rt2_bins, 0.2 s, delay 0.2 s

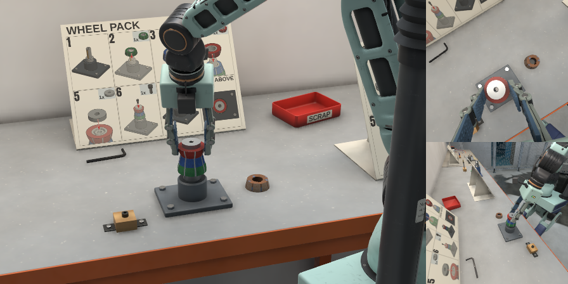R 493 151 131, 30 -18 -94, -50 -87 1, 51. Camera -646 710 734, 80 -43 -43, -47 -88 -1

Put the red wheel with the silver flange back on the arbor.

0 128 128 128 128 128 128 131
